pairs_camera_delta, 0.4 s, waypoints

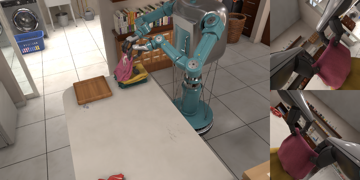R -61 -272 1487, -39 86 33, -67 -2 -74, 2, tips 18 42 122, 21 59 125, 4 58 125. L -22 -208 1400, -46 75 47, 89 38 25, 2, tips 17 -42 122, 17 -59 125, 4 -58 125. Base. Camera 899, -7 -79 -61

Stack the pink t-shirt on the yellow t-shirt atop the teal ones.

R: position x=+70 y=+36 z=+59 rotation rx=-4.4 ry=-7.3 rz=+10.4 grip=-2 thumb thumb_x=+1 thumb_y=+22 thumb_z=-10 index index_x=-2 index_y=-20 index_z=-9 middle middle_x=+0 middle_y=-10 middle_z=-4 | L: position x=+70 y=+37 z=+58 rotation rx=-4.3 ry=-7.5 rz=+10.1 grip=-2 thumb thumb_x=+2 thumb_y=-22 thumb_z=-11 index index_x=+3 index_y=+21 index_z=-9 middle middle_x=+0 middle_y=+9 middle_z=-4 | base forward=+0 left=+0 turn_left=+0.0
